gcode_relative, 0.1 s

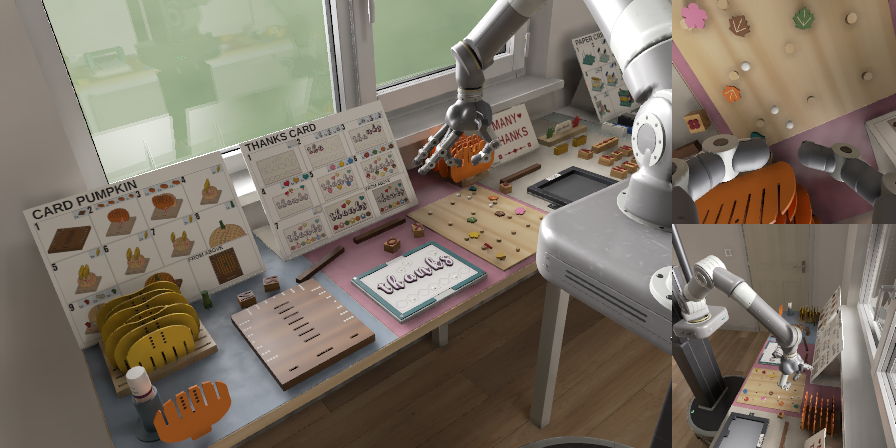R 680 -177 112, 0 3 -100, 40 92 2, 22, tips 0 -24 158, 30 124 158, 0 22 160, -30 124 157. Base. Camera -277 681 701, 78 -37 -51, -48 -87 -10

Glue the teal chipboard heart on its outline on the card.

G91 G1 X8.6 Y-12.8 Z-8.3 A-0.1 B0.0 C7.9 S22.3
